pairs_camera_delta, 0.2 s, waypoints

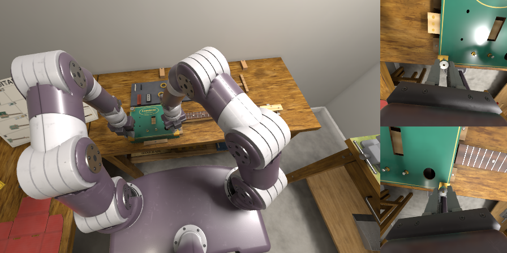R -70 10 791, 0 47 88, 89 -41 22, 20. L -285 36 776, 0 48 88, 100 -4 2, 21. Base. Camera 788, 0 -48 -88

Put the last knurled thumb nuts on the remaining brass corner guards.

R: position x=+0 y=+3 z=+5 grip=-19 | L: position x=+0 y=+3 z=+5 rotation rx=+0.1 ry=-0.1 rz=+0.0 grip=-21
